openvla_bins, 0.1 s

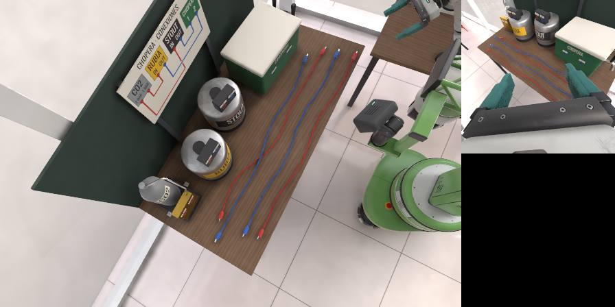R 575 -455 1016, -74 37 56, -26 -93 27, 94. Base. Camera 1436, -16 -26 -95

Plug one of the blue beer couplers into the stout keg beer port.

128 128 128 128 128 128 255 136 147 134
